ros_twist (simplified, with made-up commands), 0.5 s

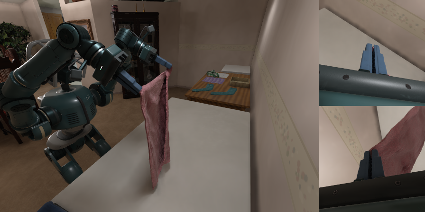R 637 -105 1275, 68 29 -68, -71 2 -70, 3. L 625 139 1298, 78 37 -51, 43 -90 0, 3. Base. Camera 894 -419 1422, -44 77 -46, 87 49 -2

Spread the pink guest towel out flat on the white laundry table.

right_twist: {linear: {x: 0.020, y: 0.005, z: 0.014}, angular: {x: -0.07, y: -0.02, z: 0.02}}
right_gripper: {position: 0.006}
left_twist: {linear: {x: 0.003, y: 0.006, z: -0.005}, angular: {x: 0.00, y: 0.00, z: 0.01}}
left_gripper: {position: 0.000}
cmd_vel: {linear: {x: 0.000, y: 0.000}, angular: {z: 0.000}}
